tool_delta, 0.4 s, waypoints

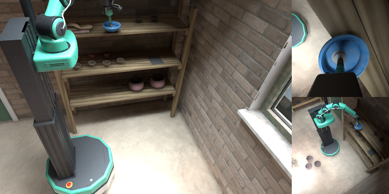R -227 672 1504, 4 98 21, 21 -22 95, 0. Camera 1847, 4 67 74, 100 -5 0

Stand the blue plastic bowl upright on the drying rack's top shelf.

R555560523498500500500
